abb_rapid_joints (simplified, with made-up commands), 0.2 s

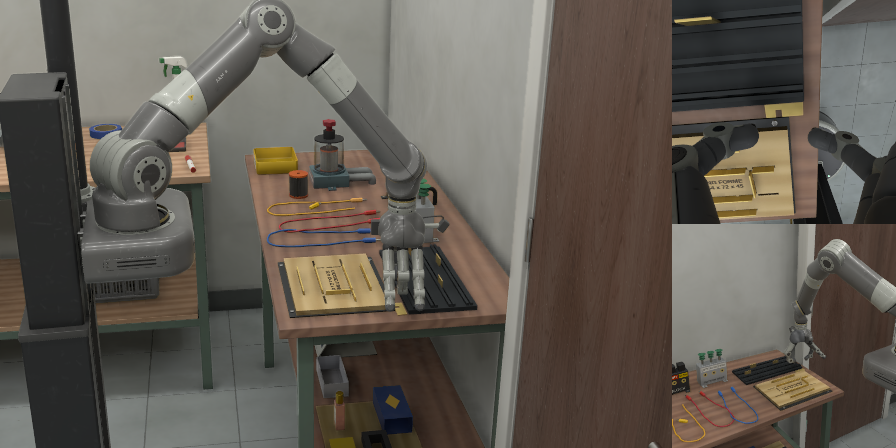R joints -34 50 -33 101 26 48 67, 608 75 46, 0 -1 -100, -18 -98 1, 50, tips 0 -38 160, 30 125 157, 0 35 162, -30 122 159. Torso joints 805. Base. Camera 113 -1625 911, 19 91 -38, 98 -20 1
MoveAbsJ [-33.7,50.1,-33.5,101.1,26.4,47.7,67.1], v10, fine, tool0;
g_MoveTo 50.3;
Set_thumb [0.0,-38.2,159.8];
Set_index [30.3,125.2,156.5];
Set_middle [0.0,35.3,162.0];
Set_ring [-30.3,122.2,159.3];
Set_torso [805.0];
Set_base [0.0,0.0,0.0];

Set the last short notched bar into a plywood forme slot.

MoveAbsJ [-31.7,50.2,-31.2,100.7,25.1,46.5,61.3], v50, fine, tool0;
g_MoveTo 50.9;
Set_thumb [0.0,-38.2,159.9];
Set_index [30.3,125.2,156.6];
Set_middle [0.0,35.6,162.1];
Set_ring [-30.3,125.7,156.4];
Set_base [-0.1,0.0,0.0];
